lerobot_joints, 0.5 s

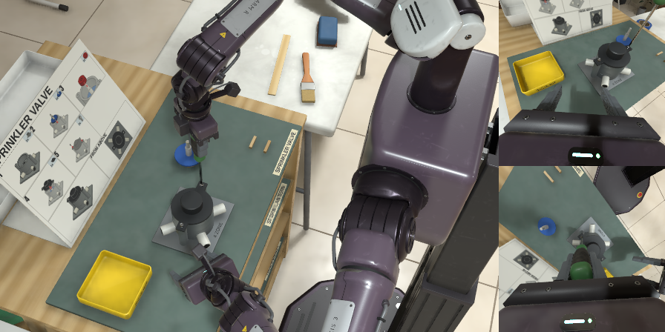R joints 109 9 -112 86 -73 20 115, 493 -4 257, 0 0 -100, -79 61 0, 29. L joints -15 80 -32 125 -2 -15 -121, 422 215 129, 63 -43 -64, -56 -83 0, 76. Torso joints 818. Base. Camera 91 801 1434, 19 -55 -81, -94 -35 1
{"right_j1.pos": 109.2, "right_j2.pos": 9.1, "right_j3.pos": -111.6, "right_j4.pos": 86.4, "right_j5.pos": -72.7, "right_j6.pos": 19.8, "right_j7.pos": 114.6, "right_grip.pos": 26, "left_j1.pos": -15.2, "left_j2.pos": 80.5, "left_j3.pos": -31.6, "left_j4.pos": 125.2, "left_j5.pos": -1.8, "left_j6.pos": -14.5, "left_j7.pos": -121.3, "left_grip.pos": 69, "t1.pos": 818.0, "forward.pos": 0.0, "left.pos": 0.0, "turn_left.pos": 0.0}

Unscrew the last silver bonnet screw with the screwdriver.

{"right_j1.pos": 112.7, "right_j2.pos": 7.8, "right_j3.pos": -117.7, "right_j4.pos": 88.1, "right_j5.pos": -66.0, "right_j6.pos": 23.0, "right_j7.pos": 81.2, "right_grip.pos": 0, "left_j1.pos": -15.1, "left_j2.pos": 80.4, "left_j3.pos": -31.5, "left_j4.pos": 125.1, "left_j5.pos": -2.1, "left_j6.pos": -14.5, "left_j7.pos": -121.2, "left_grip.pos": 69, "t1.pos": 817.5, "forward.pos": -0.1, "left.pos": -0.1, "turn_left.pos": 0.0}
